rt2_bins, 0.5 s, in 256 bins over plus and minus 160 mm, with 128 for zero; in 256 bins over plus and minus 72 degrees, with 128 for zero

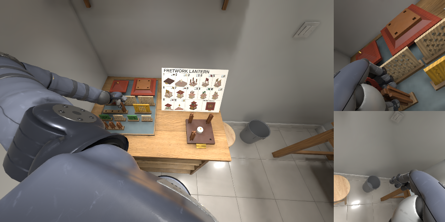R 529 -290 531, 0 0 -100, 100 0 0, 96, tips 15 -12 123, 21 106 124, 4 106 125, -13 107 122, -28 104 102. L 342 575 104, 0 0 -100, -83 -56 0, 18, tips 15 -29 124, 24 -62 125, 6 -62 125, -11 -40 66, -21 -39 59. Base. Head 35 56. Camera 108 41 766, 46 32 -83, 58 -82 0

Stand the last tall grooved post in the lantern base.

0 128 128 128 128 128 128 0 128 128 128 128 128 128 128 128 128 128 128 128 128 128 128 128 127 137 128 128 128 255 130 109 121 126 137 125 127 136 124 129 128 123 128 127 125 128 128 128 128 128
